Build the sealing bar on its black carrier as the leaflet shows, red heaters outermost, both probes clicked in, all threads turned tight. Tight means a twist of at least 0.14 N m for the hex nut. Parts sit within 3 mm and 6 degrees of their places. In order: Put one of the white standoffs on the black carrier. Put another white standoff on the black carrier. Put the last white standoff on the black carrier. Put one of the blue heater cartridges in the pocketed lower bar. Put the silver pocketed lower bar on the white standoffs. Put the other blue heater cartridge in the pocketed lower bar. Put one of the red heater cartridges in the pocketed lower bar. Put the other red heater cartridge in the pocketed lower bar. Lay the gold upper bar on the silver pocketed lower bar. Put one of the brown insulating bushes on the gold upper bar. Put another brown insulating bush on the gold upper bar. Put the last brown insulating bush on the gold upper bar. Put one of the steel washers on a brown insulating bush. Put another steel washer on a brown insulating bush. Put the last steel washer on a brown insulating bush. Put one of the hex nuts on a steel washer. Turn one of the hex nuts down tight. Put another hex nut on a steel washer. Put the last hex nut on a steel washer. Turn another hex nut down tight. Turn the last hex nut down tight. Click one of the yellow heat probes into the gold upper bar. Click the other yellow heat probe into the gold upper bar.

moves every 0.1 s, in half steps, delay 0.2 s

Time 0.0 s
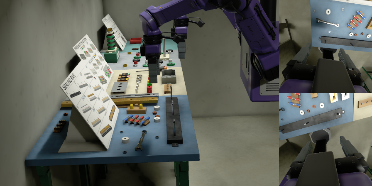C518 R540604678500600500512500599094e597547739 L506605596500600500512500599094e568528543

hold
B500500497
B500500489
B500500478
B500500467
R502500504 L500500504 B500500456
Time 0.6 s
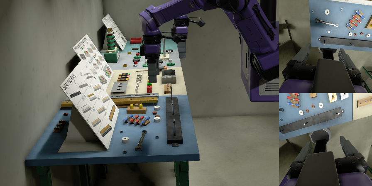C518 R541604680500600500514500599094e599547740 L506605598500600500514500599094e567528543

B500500447
B500500440
L502498502 B500500433
B500500427
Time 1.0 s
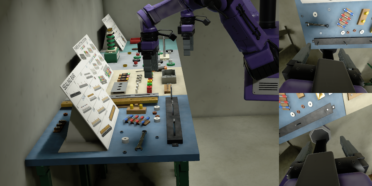C518 R552604694500600500530500595094e620547743 L504605619500600500530500595094e554528555

B500500424
R502500502 L500500502 B500500422
B500500421
B500500421
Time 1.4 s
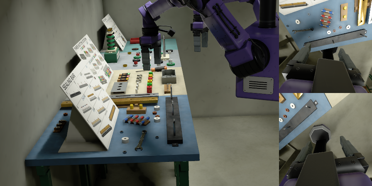C518 R571604709500600500551500586094e648547742 L507605648500600500551500586094e542528574

B500500423
B500500427
B500500433
L500500498 B500500440
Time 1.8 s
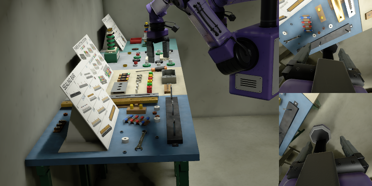C518 R593604721500600500569500572094e676547735 L516605675500600500569500572094e533528596

B500500448
R498500498 B500500457
L498500498 B500500467
B500500478
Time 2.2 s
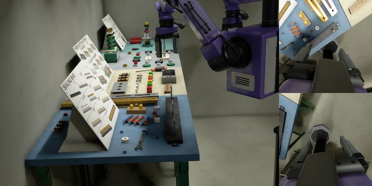C518 R608604725500600500579500561094e690547728 L525605691500600500579500561094e531528609

L498500496 B500500489
R496498498 B505500497
B517500500
B533500501
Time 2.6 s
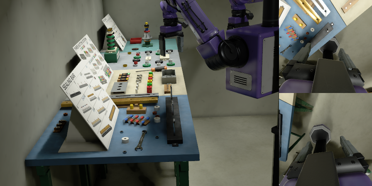C518 R614604726500600500583500556094e697547724 L529605697500600500583500556094e530528616

B545500500
B551500500
B549500500
B541500500
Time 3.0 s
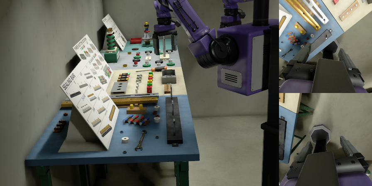C518 R605604738500600500583500556094e690546733 L521605709500600500583500556094e523528626

B527500499
R506496492 B511500500
B502500506
B499500516
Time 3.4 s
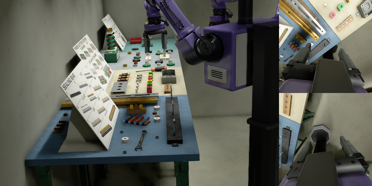C518 R596604752500600500583500556094e680546748 L512606723500600500583500556094e513528641

B499500527
L494502500 B500500536
B500500545
R496500500 B500500554
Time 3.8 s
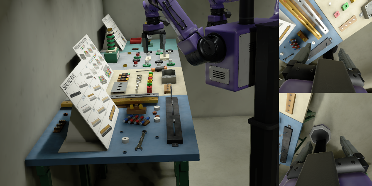C518 R591604750500600500579500561094e676547751 L509605716500600500579500561094e513528637

L500498496 B500500562
B500500568
B500500573
B500500576
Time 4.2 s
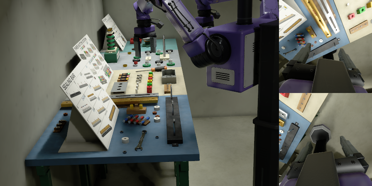C518 R573604745500600500568500573094e658546760 L498605697500600500568500573094e516528621

R500500498 B500500579
L502500498 B500500580
B500500580
B500500578
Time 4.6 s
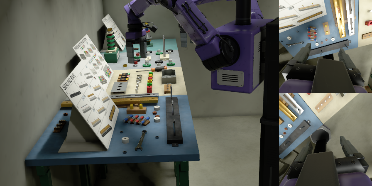C518 R548604731500600500547500589094e624546768 L488605666500600500547500589094e527528594

B500500574
B500500570
B500500564
B500500558
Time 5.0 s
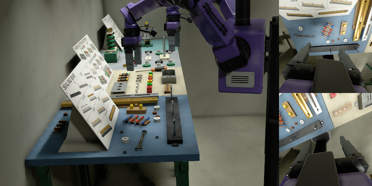C518 R531604714500600500525500597094e596546768 L487605637500600500525500597094e541528576

B500500550
R500500502 L500500502 B500500541
B500500531
B500500521
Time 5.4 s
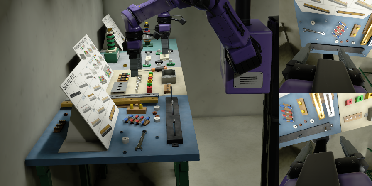C518 R522604702500600500511500599094e581546765 L490605619500600500511500599094e550528568

R502500502 L500498504 B500500510
R502500504
hold
hold
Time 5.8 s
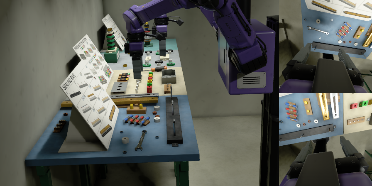C518 R519604697500600500506500600094e573546762 L491605613500600500506500600094e556528564

hold
hold
R496506492500500500460 L496512496500500500460
R488516482500500500460 L490526492500500500460
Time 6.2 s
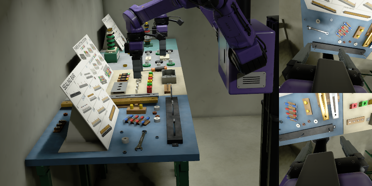C518 R519604698500600500506500600094e573547763 L491605613500600500506500600094e555528564

R477536469500498500460 L482554482500500500460
R467554455500498500479 L471578473
R463574449500498500500e435508464 L465598467e456536489
R463588451e431518464 L461608463500498500500e450544489
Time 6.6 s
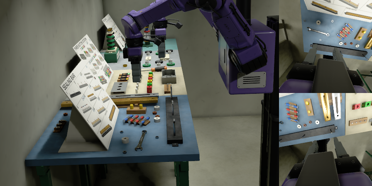C518 R517608694500600500506500600042e570546760 L489612612500600500506500600054e553530564

R471598461e435526470 L459612463
R477600471e443528473 L461612463
R485602478e451534479 L461610463
R490602484e456538483 L463610465500498502500
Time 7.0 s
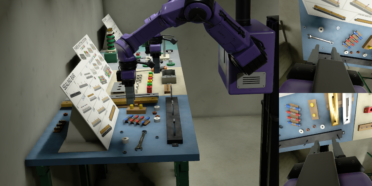C518 R510625685501600501505499600042e557548753 L481633604501600500505500600042e544537563

R496604490e460542487 L469608471
R498604496e464544489 L479600481
R500600500e468544491 L490576490
R500590502e472542493 L496548498
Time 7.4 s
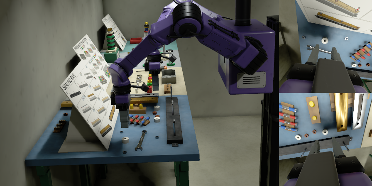C518 R508648682501600500505500600042e546557748 L475656598501600500504500600042e532551563

R502566500 L498522500
R502544500
R500522500
hold
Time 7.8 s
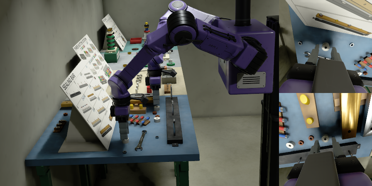C518 R508661682500600500505500600042e542562746 L474663597500600500505500600042e530555564

hold
hold
R500510500500498500500 L500510502
R500520500 L500522502
R500528500 L500530502
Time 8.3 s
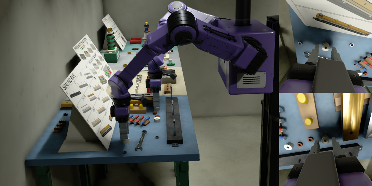C518 R508663683500600500505500600042e541564746 L474663597500600500504500600042e530555564

R500528500 L500528500
L500518500
R502506498
hold
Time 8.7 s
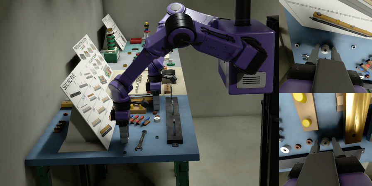C518 R508668683500600500504500600042e539566745 L474668598500600500504500600042e528558565

hold
hold
R500500500500500500481 L500500500502500500481
hold
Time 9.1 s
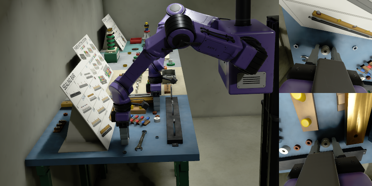C518 R509668682500600500504500600042e539566745 L474668598500600500504500600042e528558565

R500500500
hold
hold
R500500500500500500497 L500500500500500500495
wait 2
R500488500 L500488500
R500472500e510490510 L500474500
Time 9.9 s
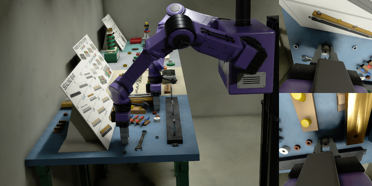C518 R509668682500600500504500600025e539566745 L474668598500600501505499600027e528558565

R500446500e518478514 L502448500
R502424498e524466513 L508428500
R510412486e524456503 L524418499
R517414468e516456490 L548424499
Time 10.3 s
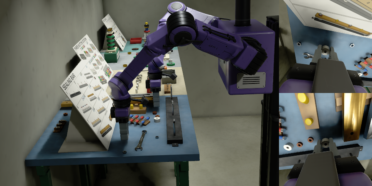C518 R508659682500600500504500600025e542562747 L474660598500600501504499600027e531553563

R530430439e503456468 L576440496
R540446417e491458446 L596456494
R550456405e486460432 L608464493
R552460403e486464428 L612466493
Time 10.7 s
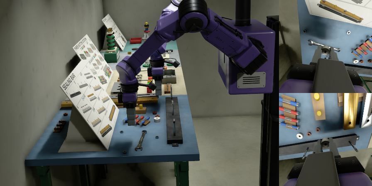C518 R513645672500600500504500600025e544554741 L487647597499600501505499600027e542542558

R548464409e490468430 L612466495
R542468419e492474438 L612466495
R530476441e497482454 L604468495
R519484461e499490472 L590472496
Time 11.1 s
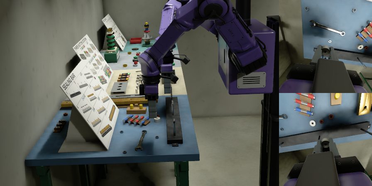C518 R522639657500600501504499600025e542548731 L505642596499600501505499600027e553534555

R508492482e500496486 L566480498
Re500500496 L544488499
R500500500 L522494499
hold
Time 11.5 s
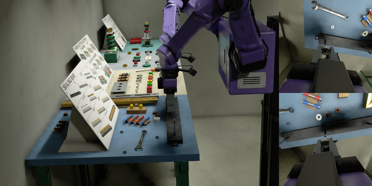C518 R525636650500600500504500600025e542545724 L522636596500600501505499600027e569529550

hold
hold
R500510500
R500522500
R500538500
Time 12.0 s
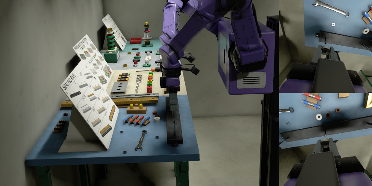C518 R525636650500600500504500600025e541546724 L523636596500600501505499600027e570529550

R500544500500500502500e484520490
R500538500e486518492
R500528500
R500522500
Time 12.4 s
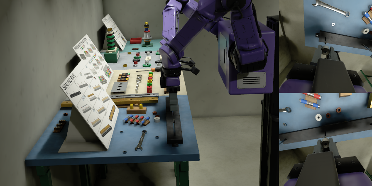C518 R525642650500600500504500600025e540548722 L523636596500600501505499600027e570529550

R500526500
R500540500
R500554500e482528486
R500564500
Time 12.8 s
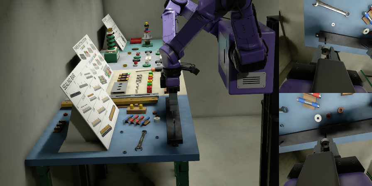C518 R525647650499600500504500600025e538550721 L523636596500600501505499600027e570529550

R500564500
R500550500
R500532500
R500516500
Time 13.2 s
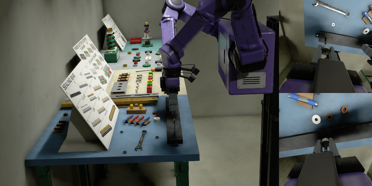C518 R525660650500600500504500600025e534556716 L523636596500600501505499600027e570529550

hold
hold
R500500500500500500517
hold
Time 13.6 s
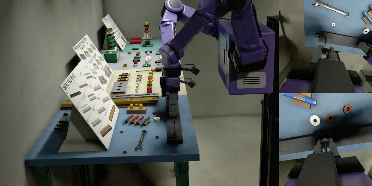C518 R525663650499600500504500600025e533557716 L523636596500600501505499600027e570529550

hold
hold
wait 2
R500488500
R500472500e506490514
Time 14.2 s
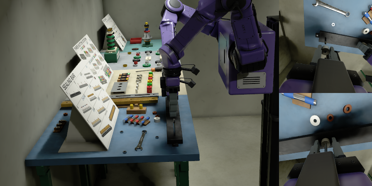C518 R525663650499600500504500600042e533557716 L523636596500600501505499600027e570529550

R500444500e515476524
R500420500e523466527
R498410500e527460525
R494418498500500498494
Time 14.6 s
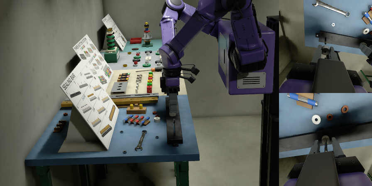C518 R525656650499600500504500600042e534555718 L523636596500600501505499600027e570529550

R478448497 L500500500
R460486493
R438526490
R426554486e465550471
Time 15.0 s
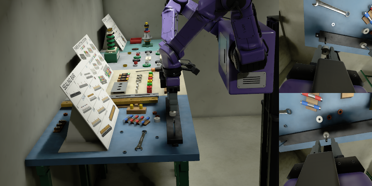C518 R521643649500600500504500600036e538549722 L523636596500600501505499600027e569528550

R432574486e463562471
R448580489500500502500e467560473
R470566495e479544481
R488544498e488528488
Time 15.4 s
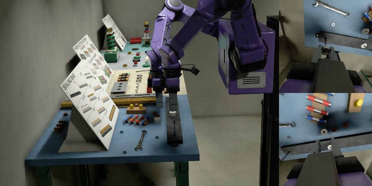C518 R510653646501600500504500600036e533557717 L523636596500600501505499600027e569528550

R498524500
hold
hold
hold
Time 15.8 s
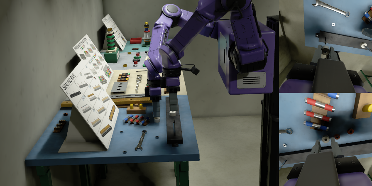C518 R507661646500600500504500600036e530563714 L523636596500600501505499600027e569529550

R500506500
R500514500
R500524502
R500530502
R502530500
